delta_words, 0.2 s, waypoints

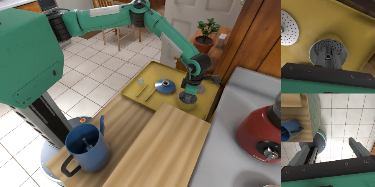R -321 254 -29, 0 100 0, -40 0 -92, 110. L 219 563 472, 0 100 -1, -40 -1 -92, 15. Base. Camera 1459, -1 74 67, 100 2 0

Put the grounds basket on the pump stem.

R right 0 tipaway 0 L right 0 close 15 B500500500
